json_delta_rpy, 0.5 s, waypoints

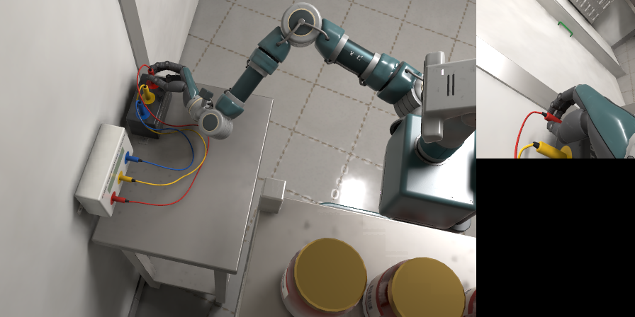R 733 -138 134, 100 0 -3, 0 -100 -4, 8, tips 16 37 124, 26 59 125, 6 60 125, -10 43 56, -22 42 51. Base. Camera 392 529 1211, 6 -41 -91, -98 -22 3

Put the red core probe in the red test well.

{"arm": {"position": {"x": -1.3, "y": -0.8, "z": -16.7}, "rotation": {"roll": 0.2, "pitch": 0.4, "yaw": -0.1}, "grip": 0.00, "thumb": {"thumb_x": 6.2, "thumb_y": 44.6, "thumb_z": -28.8}, "index": {"index_x": -5.0, "index_y": -18.8, "index_z": -8.8}, "middle": {"middle_x": -1.1, "middle_y": -27.1, "middle_z": -17.0}, "ring": {"ring_x": -0.1, "ring_y": 0.2, "ring_z": -0.2}, "little": {"little_x": 0.7, "little_y": -0.8, "little_z": 0.6}}, "base": {"forward": 0.1, "left": -0.1, "turn_left": 0.0}}
